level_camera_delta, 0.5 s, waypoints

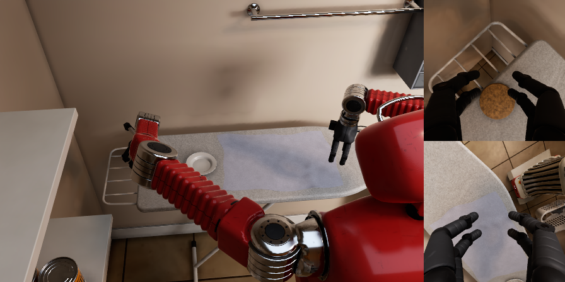R 426 925 898, 0 100 0, -37 0 -93, 53, tips 18 -36 147, 18 33 147, -18 33 147, -18 -33 147. L -289 1007 969, -30 92 25, 65 0 76, 57, tips 18 39 147, 18 -34 146, -18 -34 146, -18 34 146. Camera 1944, -1 69 72, 100 1 0

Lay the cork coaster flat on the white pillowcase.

R525516498501461500502t500500500i500502500m500502500r500498500 L494507506502498502503t500499499i500496500m500496500r500504500
